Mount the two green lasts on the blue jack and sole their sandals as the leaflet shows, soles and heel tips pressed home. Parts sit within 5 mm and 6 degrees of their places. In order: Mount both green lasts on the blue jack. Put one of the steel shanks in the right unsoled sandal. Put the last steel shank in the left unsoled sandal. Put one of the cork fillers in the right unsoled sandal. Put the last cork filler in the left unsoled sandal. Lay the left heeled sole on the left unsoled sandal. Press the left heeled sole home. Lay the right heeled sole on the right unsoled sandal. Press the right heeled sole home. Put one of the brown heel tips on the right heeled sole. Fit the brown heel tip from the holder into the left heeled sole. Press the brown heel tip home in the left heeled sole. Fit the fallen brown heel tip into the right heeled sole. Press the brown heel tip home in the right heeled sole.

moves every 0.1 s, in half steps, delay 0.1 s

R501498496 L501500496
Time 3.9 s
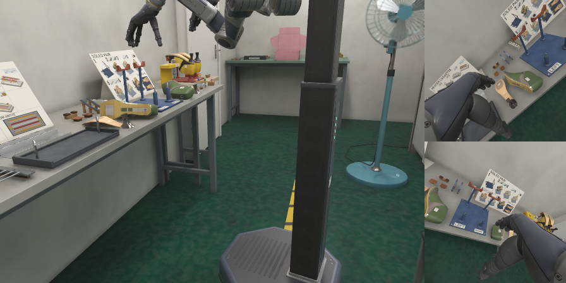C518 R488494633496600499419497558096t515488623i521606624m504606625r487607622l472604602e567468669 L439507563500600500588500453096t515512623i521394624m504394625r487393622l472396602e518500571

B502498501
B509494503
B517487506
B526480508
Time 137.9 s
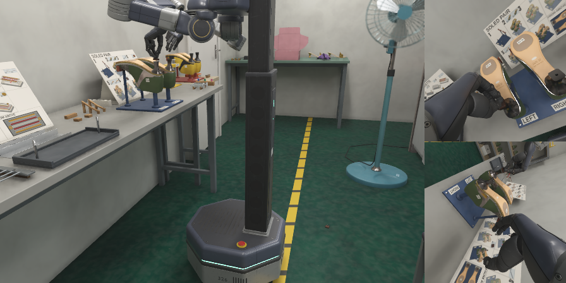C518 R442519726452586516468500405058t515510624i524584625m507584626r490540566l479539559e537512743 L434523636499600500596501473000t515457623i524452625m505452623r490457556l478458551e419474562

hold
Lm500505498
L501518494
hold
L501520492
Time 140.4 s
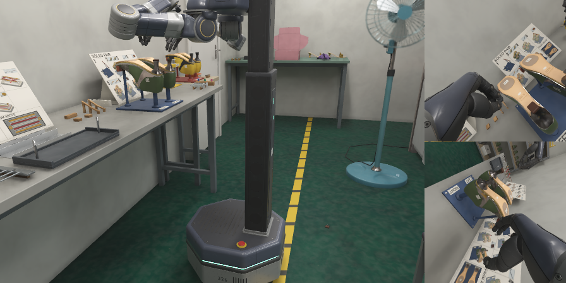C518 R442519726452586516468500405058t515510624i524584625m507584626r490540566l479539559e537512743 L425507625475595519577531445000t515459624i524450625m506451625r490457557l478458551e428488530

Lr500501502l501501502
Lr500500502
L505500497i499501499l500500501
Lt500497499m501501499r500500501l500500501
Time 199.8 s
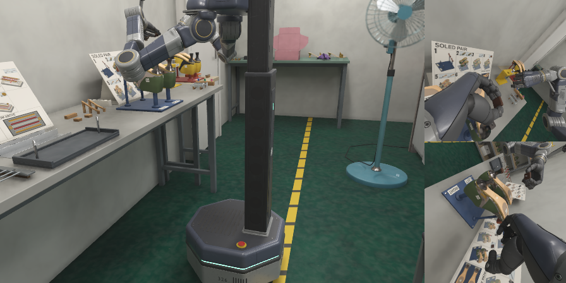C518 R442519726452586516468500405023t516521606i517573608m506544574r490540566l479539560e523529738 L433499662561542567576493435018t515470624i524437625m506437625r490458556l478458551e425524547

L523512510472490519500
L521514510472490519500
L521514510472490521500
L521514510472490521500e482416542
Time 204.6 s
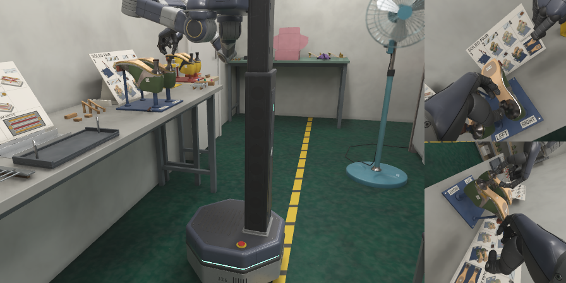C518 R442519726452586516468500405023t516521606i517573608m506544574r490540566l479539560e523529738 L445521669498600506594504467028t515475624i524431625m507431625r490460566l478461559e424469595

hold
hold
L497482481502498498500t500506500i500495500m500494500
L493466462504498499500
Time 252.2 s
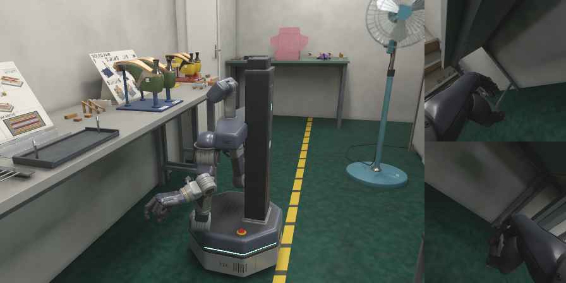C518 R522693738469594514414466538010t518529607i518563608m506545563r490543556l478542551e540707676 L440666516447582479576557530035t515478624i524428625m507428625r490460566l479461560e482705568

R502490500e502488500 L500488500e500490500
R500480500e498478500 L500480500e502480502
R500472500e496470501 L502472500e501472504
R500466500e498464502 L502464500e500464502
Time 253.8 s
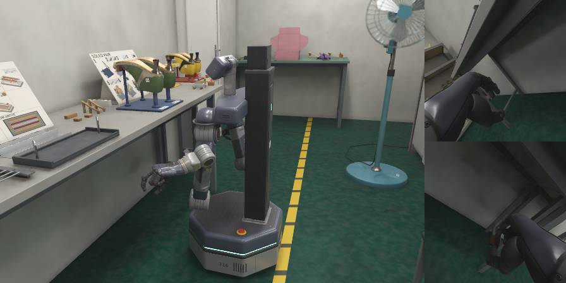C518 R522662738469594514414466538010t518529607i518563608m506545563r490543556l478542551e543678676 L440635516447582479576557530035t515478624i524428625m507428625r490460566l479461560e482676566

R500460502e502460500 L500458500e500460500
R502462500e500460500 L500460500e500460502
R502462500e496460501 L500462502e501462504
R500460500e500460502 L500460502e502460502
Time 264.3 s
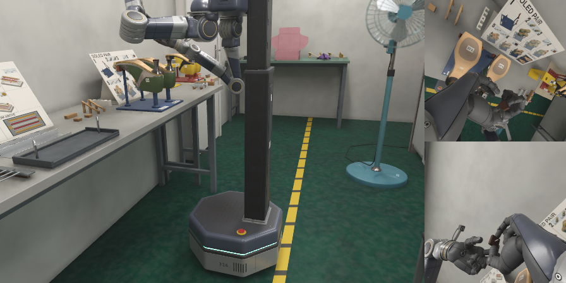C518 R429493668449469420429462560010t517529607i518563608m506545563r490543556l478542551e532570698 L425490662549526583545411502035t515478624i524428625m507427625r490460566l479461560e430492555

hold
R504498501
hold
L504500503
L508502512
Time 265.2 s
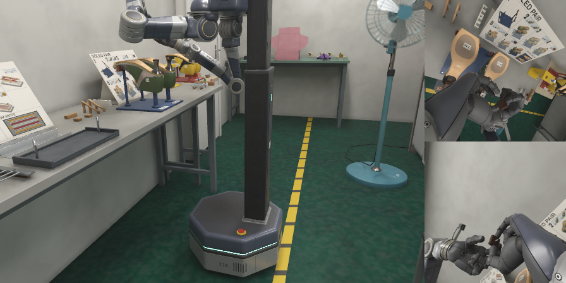C518 R429493668449469420429462560010t517529607i518563608m506545563r490543556l478542551e532570698 L427491665549527583546411501035t515478624i524428625m507427625r490460566l479461560e429492557

L513504519
L510502512
hold
hold
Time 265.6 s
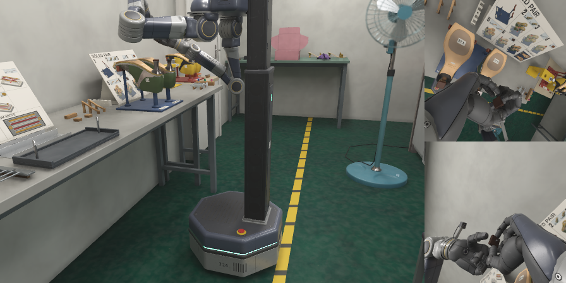C518 R429493668449469420429462560010t517529607i518563608m506545563r490543556l478542551e532570698 L430492669550526583546411500035t515478624i524428625m507427625r490460566l479461560e428492559

hold
Lt500495500i500505500m500505500
hold
Lt500495500i500506500m500505500
Lt500496500i500506500m500505500
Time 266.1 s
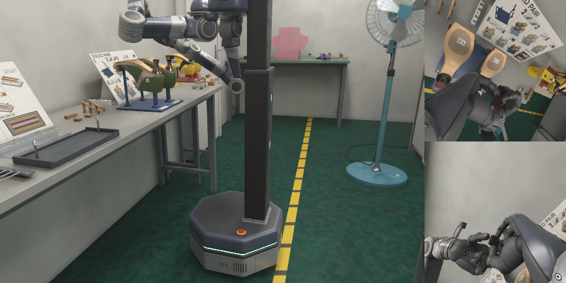C518 R429493668449469420429462560010t517529607i518563608m506545563r490543556l478542551e532570698 L430492669549526583546411500027t515474624i524433626m507432625r490460566l479461560e428492559

Lt500496500i500506500m500505500
Lt500496500i500501500m500506500
Lt500498499i500502499m500501499
Lt501492498i499506498m499503498r500500498l500499498
Lt502485496i499509498m499506497r500500497l500500497
Lt502483495i498510497m499508497r500500497
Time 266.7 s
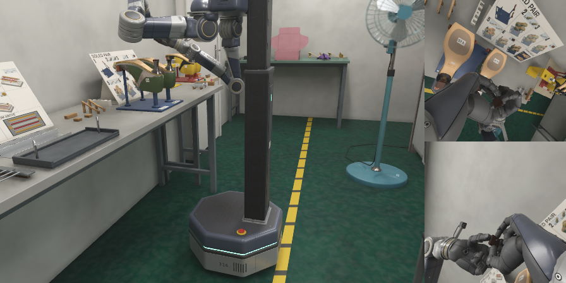C518 R429493668449469420429462560010t518529607i518563608m506545563r490543556l478542551e532570698 L430492669549526583546411500020t515471624i524436626m507436625r490460566l479461559e428492559

Lr500500497l501500497
Lt501483495i498510497m500509497r500500497
Lr500500497l501499498
Lm500508497r500500497l500500498
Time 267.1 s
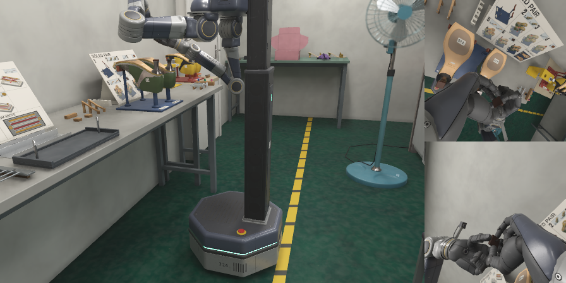C518 R429493668449469420429462560010t518529607i518563608m506545563r490543556l478542551e532570698 L430492669549526583546411500018t515470624i523437626m506437625r490460562l479461556e428492559

hold
Rt500502499i501496498 Lr500499497l500500498
Rt500501500i500499500
Rt500499500i500501500
Rt500497500i500503500 Lr499499499l500499499
Rt499496500i499504500 L504500501
Rt499494501i499506500m500500502r500499501l500499501
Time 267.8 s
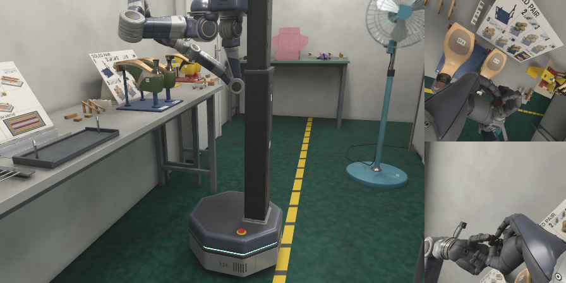C518 R429493668449469420429462560012t518528607i518565608m506545563r490543556l478542551e532570698 L430492669549526583546411500018t514470624i523437626m506437625r490459557l479460552e428492559

Rt499491500i499509500m500499506r500499502 Lr500499499l500499499
Ri499507499r500498506l500499504
Rm500500506r500499504
Rm500500506r500498504l501499506
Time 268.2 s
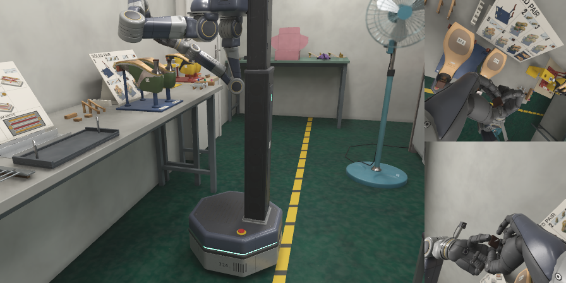C518 R429493668449469420429462560025t516519607i516574608m506544568r490541559l478540552e532570698 L430492669549526583546411500018t514470624i523437626m506437625r490458556l478459551e428492559

R507500505r500498503l501500503
R513504517r500499503l500500503
R520508526r500500502l500500502
R521510530502500500500
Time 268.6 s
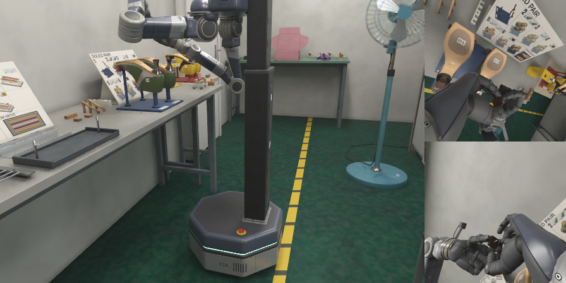C518 R430493669449469420429462560027t516517607i516576607m506544574r490539564l478540558e534570700 L430492669550526583546411500018t514470624i523437626m506437625r490458556l478459551e428492559

R519510530506498501500r500501501
R515508527512496502500r500501501l501499501
R511508526518496503500r500501501
R509508528523496506500
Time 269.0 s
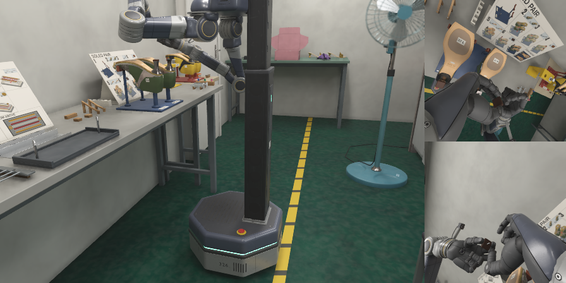C518 R434496676450473418429459557027t516517607i516576607m506544574r490540565l479539559e539569705 L430492669549526583546411500018t514470624i523437626m506437625r490458556l478459551e428492559

R507506528529494507500
R507506528533492508500
R505508527535492506500
R506510525535494506500e391492417
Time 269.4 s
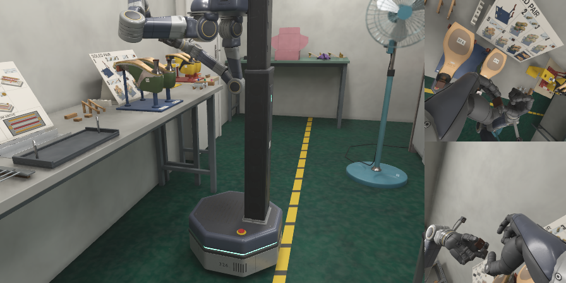C518 R435498682454489412429445544027t516517607i516576607m506544574r490540566l479539560e532570696 L430492669549526583546411501018t514470624i523437626m506437625r490458556l478459551e428492559

R506510525535494506500e383480436
R508508524535492506500
R508508526537490507500
R508508526537492507500
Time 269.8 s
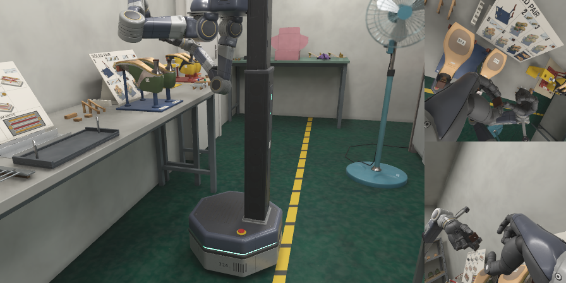C518 R436501687458510410431432525027t516517607i516576607m506544574r490540566l479539560e509567683 L430492669549526583546411500018t514470624i523437626m506437625r490458556l478459551e428492559

R508508526537492507500
R506508523537492507500
R506508523535492508500e451480544
R508508524535492508500e469486557
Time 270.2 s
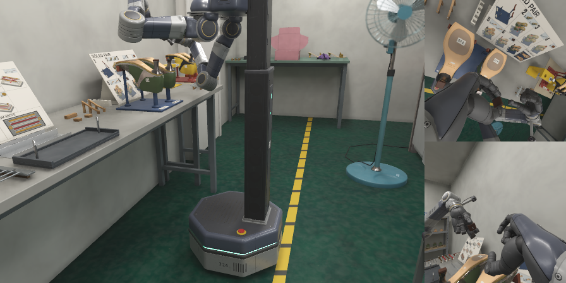C518 R436504693463533413434425500027t516517607i516576607m506544574r490540566l479539560e491561688 L430492669549526583546411500018t514470624i523437626m506437625r490458556l478459551e428492559

R508508526535492506500e478490563
R506508525535494506500e484490564
R506506523535494508500e491490563
R506506521535492508500e493488562
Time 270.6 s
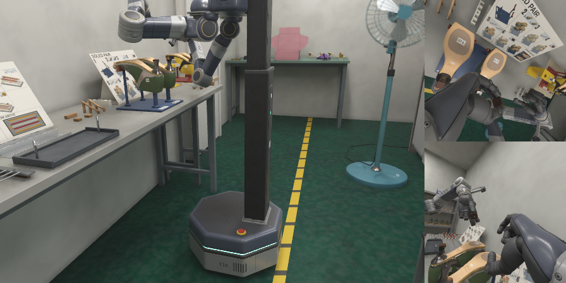C518 R437506699465553423438425476027t516517607i516576607m506544574r490540566l479539560e486558701 L430492669549526583546411500018t514470624i523437626m506437625r490458556l478459551e428492559

R506508521535492506500e497486560
R506508523535494506500e502486559
R508508524535494508500e506486558
R508510522535492508500e510486559
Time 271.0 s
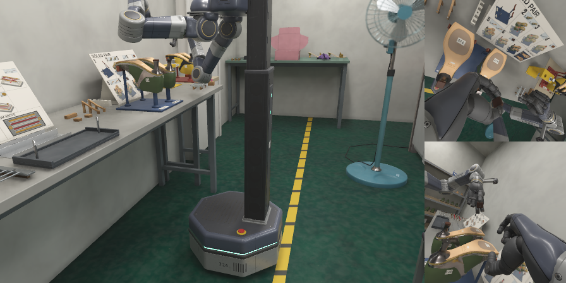C518 R438509705465570438444431453027t516517607i516576607m506544574r490540566l479539560e485555714 L430492669549526583546411500018t514470624i523437626m506437625r490458556l478459551e428491559

R506508521535492508500e512486557
R506508521533494506500e516484556
R506510521533494506500e519482554
R506510521535492508500e521482553
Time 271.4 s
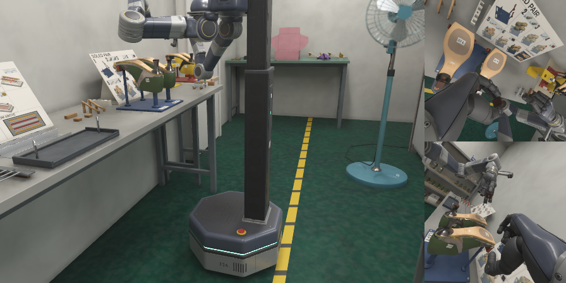C518 R439512710464582456451444434027t516517607i516576607m506544574r490540566l479539560e488552727 L430492669549526583546411500018t514470624i523437626m506437625r490458556l478459551e428492559

R506510521535492508500e523480553
R506510521535494508500e527480552
R507510519535494508500e530478550
R509510520535494506500e532476548
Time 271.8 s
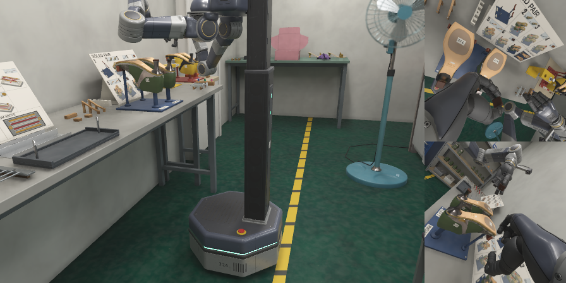C518 R440514716461589477458461418027t516517607i516576607m506544574r490540566l479539560e493548738 L430492669549526583546411500018t514470624i523437626m506437625r490458556l478459551e428492559

R508512522535494506500e534476547
R506512521535492508500e537474545
R507512519535492508500e539474544
R507512519535494508500e542472540
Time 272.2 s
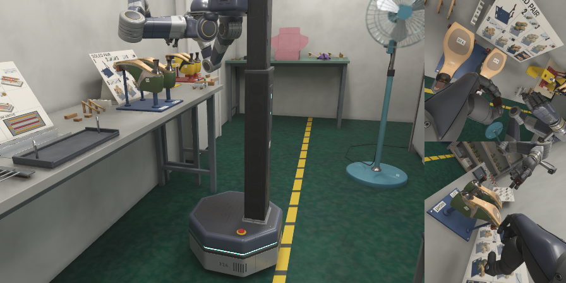C518 R441517722457590500464483408027t516517607i516576607m506544574r490540566l479539560e501543749 L430492669549526583546411500018t514470624i523437626m506437625r490458556l478459551e428492559

R507510518530494505500e537474533
R506504509516496503500e519486518
hold
hold
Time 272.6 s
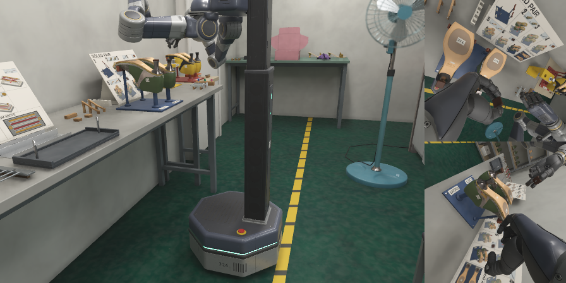C518 R442519726453587516468500405027t516517607i516576607m506544574r490540566l479539560e508538755 L430492669549526583546411500018t514470624i523437626m506437625r490458556l478459551e428492559

R500498498
hold
hold
R503498496
hold
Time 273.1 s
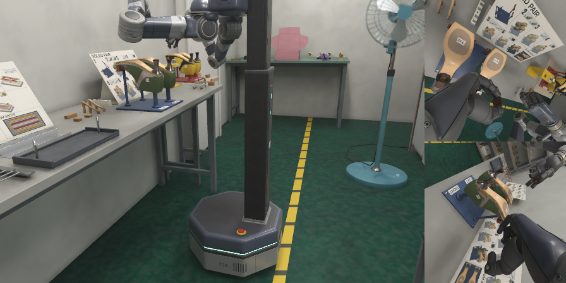C518 R442519726453587516468500405027t516517607i516576607m506544574r490540566l479539560e508538755 L430492669549526583546411501018t514470624i523437626m506437625r490458556l478459551e428492559

hold
hold
L508506499494508511500
L516514501486514524500
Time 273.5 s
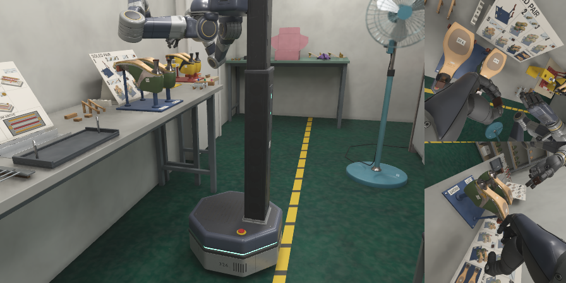C518 R442519726453587516468500405027t516517607i516576607m506544574r490540566l479539560e508538755 L430492669550527582547412501018t514470624i523437626m506437625r490458556l478459551e428492559

R502500498 L520518502485518528500
L520518502485518528500
L518516501485516526500
L516514501485516526500
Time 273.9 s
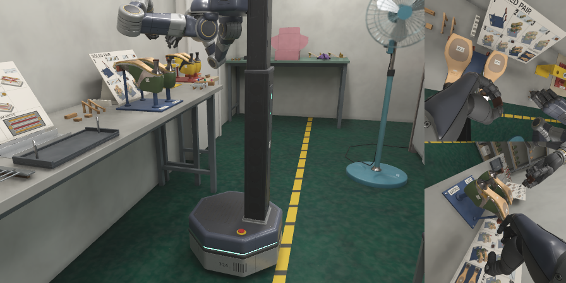C518 R442519726453587516468500405027t516517607i516576607m506544574r490540566l479539560e508538755 L434497669552547571564423503018t514470624i523437626m506437625r490458556l478459551e426486562

L516514501483518527500
L516514503483518527500e491476529
L516516503485518526500e488490530
L516516503485518526500e488492530
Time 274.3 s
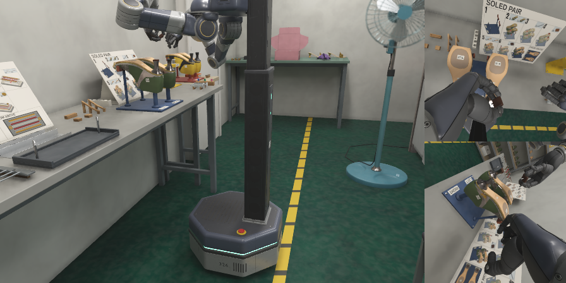C518 R442519726453587516468500405027t516517607i516576607m506544574r490540566l479539560e508538755 L437501669550565558578438502018t514470624i523437626m506437625r490458556l478459551e425480567

L516516501485516528500e493482529
L516516501485516528500e492484531
R502498498 L516516501485518526500e489496537
L516516501485518526500e491492537
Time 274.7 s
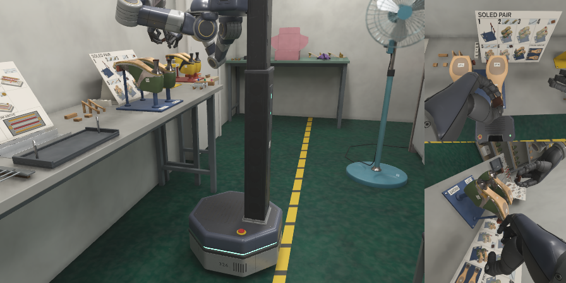C518 R442519726453587516468500405027t516517607i516576607m506544574r490540566l479539560e508538755 L439505669542580543589455497018t514470624i523437626m506437625r490458556l478459551e423477574

L516518503485516526500
L514518502485516528500
L514518501485518528500e498484534
L514518501485518526500e497490538
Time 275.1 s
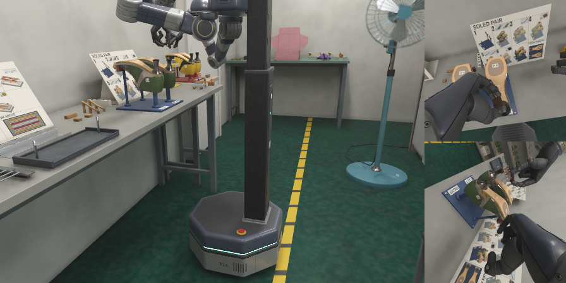C518 R442519726453587516468500405027t516517607i516576607m506544574r490540566l479539560e508538755 L441510669529591529596473489018t514470624i523437626m506437625r490458556l478459551e422474581

L514520501485518526500e495496540
L514522501485516526500e499488540
L514522501485516526500
L512524500485516526500
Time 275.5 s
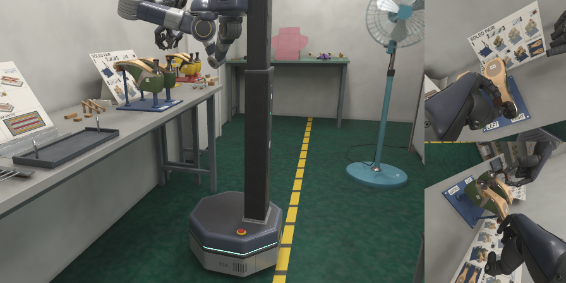C518 R442519726453587516468500405027t516517607i516576607m506544574r490540566l479539560e508538755 L443515669513598515597490479018t514470624i523437626m506437625r490458556l478459551e421471589

L512528500486516524500e499496540
L510530500488514520500e498504536
L506520499494508511500
hold
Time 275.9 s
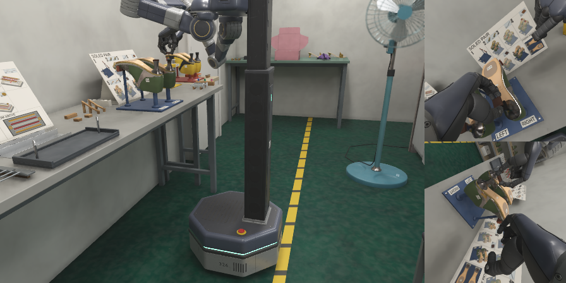C518 R442519726453587516468500405027t516517607i516576607m506544574r490540566l479539560e508538755 L445521670498600505595503468018t514470624i523437626m506437625r490458556l478459551e422469598

hold
hold
hold
L501500496
hold
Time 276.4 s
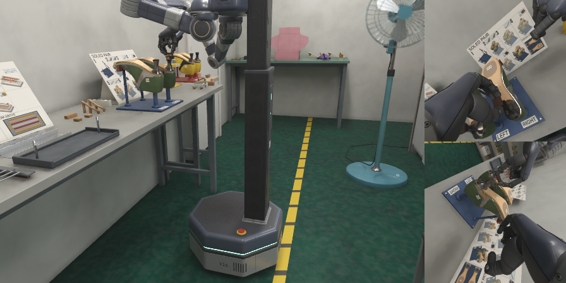C518 R442519726453587516468500405027t516517607i516576607m506544574r490540566l479539560e508538755 L445521669498600505595504468018t514470624i523437626m506437625r490458556l478459551e422469599

hold
hold
L503502496500500498500
L503508496499502494500
L503510496
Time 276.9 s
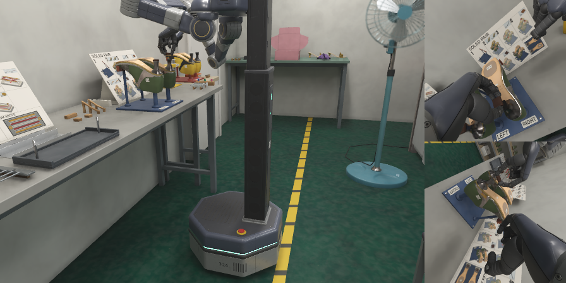C518 R442519726453587516468500405027t516517607i516576607m506544574r490540566l479539560e508538755 L445522669498600505595503468018t514470624i523437626m506437625r490458556l478459551e422469598

L501508496
L503506496
hold
hold
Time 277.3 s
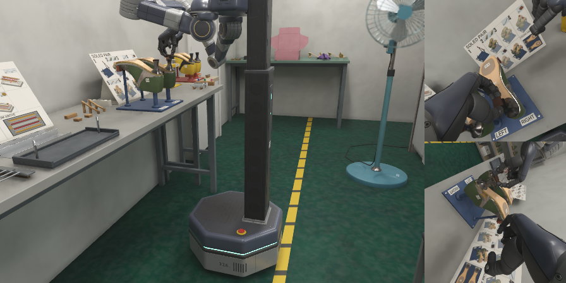C518 R442519726453587516468500405027t516517607i516576607m506544574r490540566l479539560e508538755 L445524669501600504594501467018t514470624i523437626m506437625r490458556l478459551e421471597

L500498498
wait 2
L502500498
L502504498
hold
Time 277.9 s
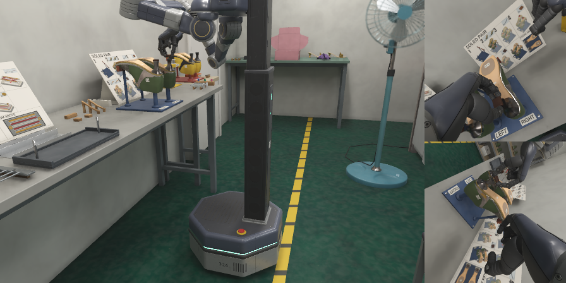C518 R442519726453587516468500405027t516517607i516576607m506544574r490540566l479539560e508538755 L445524669501600504594501467018t514470624i523437626m506437625r490458556l478459551e421471597

L500504498
L500506498
L501508496
L501508496
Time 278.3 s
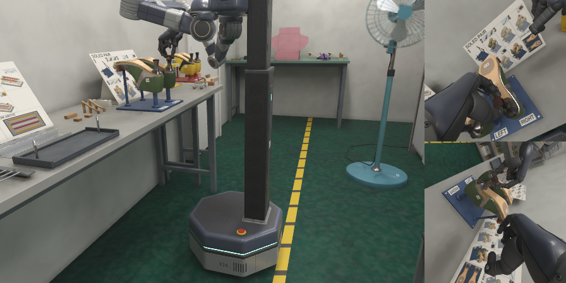C518 R442519726453587516468500405027t516517607i516576607m506544574r490540566l479539560e508538755 L445525669500600504594501467018t514470624i523437626m506437625r490458556l478459551e421472598

hold
hold
Lt503477492i499512496m499511496r500499500
Lt503475491i499513496m499512495
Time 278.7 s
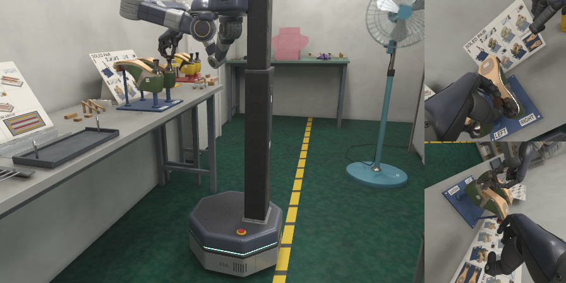C518 R442519726453587516468500405027t516517607i516576607m506544574r490540566l479539560e508538755 L445525669500600504594501467018t514470624i523437626m506437625r490458556l478459551e421472597

L501508496
L501510496
L503512496
hold
